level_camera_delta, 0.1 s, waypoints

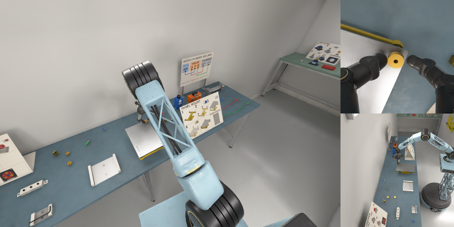R -205 809 805, 0 100 0, 66 -1 75, 31, tips 0 -28 175, 30 109 169, 0 26 178, -30 108 169. Base. Camera 929, 0 68 74, 100 0 0

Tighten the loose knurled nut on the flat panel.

R500500500500471500501t500500501i500508494m500501500r500508494 B500500500
